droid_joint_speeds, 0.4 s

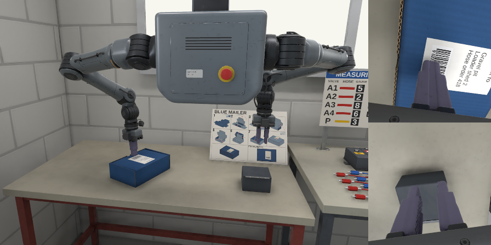R joints 85 50 -109 126 -73 -15 -20, 342 -225 192, 0 0 -100, 6 -100 0, 23. L joints 59 77 -97 112 -58 -15 -84, 308 394 101, -3 -7 -100, -42 -91 7, 0. Torso joints 571. Base. Camera -912 -72 599, 95 16 -26, 17 -99 0

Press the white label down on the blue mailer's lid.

[0.00, 0.00, 0.00, 0.00, 0.00, 0.00, 0.00, 0.76, -0.06, -0.05, -0.03, -0.04, 0.09, -0.11, -0.01, 1.00, 0.000, 0.000, 0.000, 0.000]
